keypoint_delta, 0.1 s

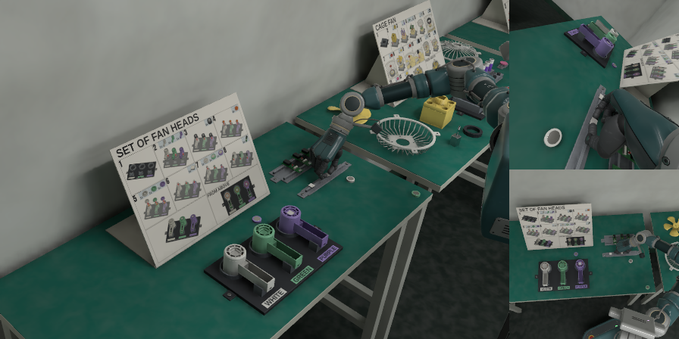R 285 1023 1451, 1 100 0, -66 1 -75, 3, tips 18 33 107, 18 59 108, 7 44 70, -9 40 62, -21 39 56. Base. Camera 1035, 4 57 82, 100 -7 0

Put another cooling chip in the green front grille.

R498485497497500497503499504t500503498i500496498m500500497r499500497l500500498
